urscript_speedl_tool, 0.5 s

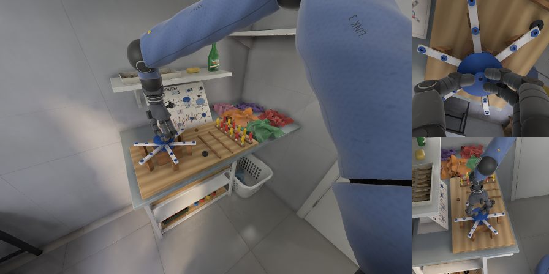R -203 383 538, 0 100 0, 77 0 -64, 16, tips 0 -22 158, 15 17 160, -15 16 160. Base. Head -10 35. Camera 515, 0 58 82, 100 0 0

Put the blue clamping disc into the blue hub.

speedl(in_tool([0.000, 0.002, 0.006, -0.03, 0.02, 0.00]), a=5)
rq_move(254)
set_thumb([0.000, 0.000, 0.000])
set_index([0.000, 0.000, 0.000])
set_middle([0.000, 0.000, 0.000])
set_base([0.000, 0.000, 0.000])
set_head([0.00, 0.00])
